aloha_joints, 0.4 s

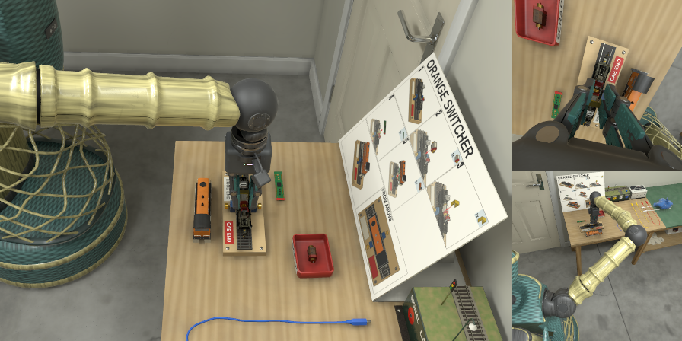R joints 131 50 41 92 116 76 -75, 783 -417 903, 0 0 -100, -98 -22 0, 19. Torso joints 475. Camera 871 -1079 1715, -7 67 -74, 98 18 7
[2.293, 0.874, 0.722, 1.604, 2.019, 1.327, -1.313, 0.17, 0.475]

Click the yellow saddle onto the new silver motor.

[2.272, 0.876, 0.717, 1.611, 2.006, 1.301, -1.308, 0.00, 0.475]
